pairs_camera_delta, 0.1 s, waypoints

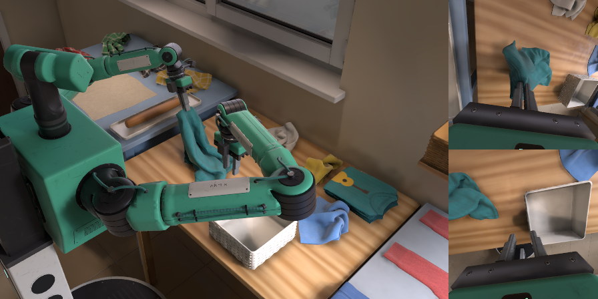R 21 57 1385, -1 78 62, 68 46 -57, 32. L -145 -159 1662, 24 89 39, 64 16 -75, 4. Base. Camera 1114, 0 -78 -62

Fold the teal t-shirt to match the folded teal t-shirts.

R: position x=+7 y=-20 z=+53 rotation rx=-0.4 ry=+11.0 rz=+8.4 | L: position x=-7 y=-2 z=+3 rotation rx=-1.5 ry=+0.7 rz=-0.9 grip=-4 | base forward=+0 left=+0 turn_left=+0.0
